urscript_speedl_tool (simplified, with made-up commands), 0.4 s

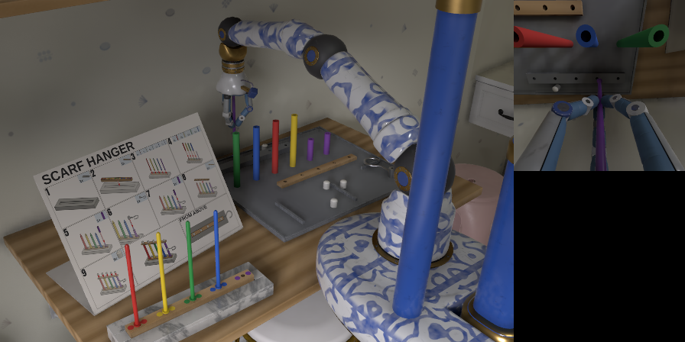R -61 681 1475, 0 100 1, -99 0 -10, 3, tips 0 -9 147, 9 6 147, -8 4 146. Base. Camera 834, 0 49 87, 100 0 0

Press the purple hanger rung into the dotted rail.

speedl(in_tool([0.181, 0.073, -0.089, -0.10, 0.00, 0.00]), a=5)
rq_move(255)
set_thumb([0.000, 0.000, 0.000])
set_index([0.000, -0.004, -0.001])
set_middle([0.003, 0.000, -0.001])
set_base([0.000, 0.000, 0.000])
